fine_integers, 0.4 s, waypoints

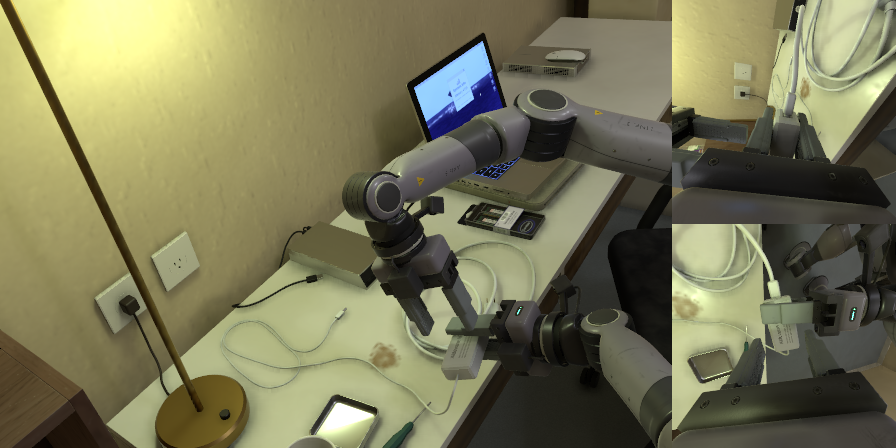R 494 -236 181, -32 21 -93, -79 48 38, 57. L 469 -261 117, 72 -60 -34, -28 21 -94, 31. Camera 616 358 780, -1 -83 -56, -98 13 -18
49431,-23596,18058,14231,-25490,-5064,5682,46898,-26054,11651,-9714,20244,-14252,3105

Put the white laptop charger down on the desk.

49219,-21205,14550,14261,-25497,-4964,5682,46883,-26042,11729,-9682,20229,-14260,0
